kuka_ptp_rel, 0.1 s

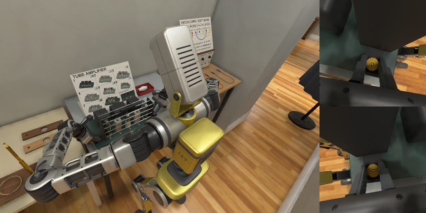R joints 55 62 -73 119 -90 58 -41, 357 -138 87, 0 54 -84, 100 0 0, 24. L joints 53 75 -69 107 -72 62 -70, 378 261 87, 0 -55 -84, -100 0 0, 25. Torso joints 387. Base. Camera -209 418 885, 50 -54 -68, -65 -75 12

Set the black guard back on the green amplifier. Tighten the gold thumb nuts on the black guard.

R: PTP_REL {A1 -0.67, A2 0.87, A3 -0.04, A4 1.82, A5 -3.48, A6 -1.65, A7 6.10}
R: GRIP(12.1)
L: PTP_REL {A1 0.68, A2 -1.64, A3 0.18, A4 -1.74, A5 0.12, A6 3.30, A7 -3.62}
L: GRIP(11.5)
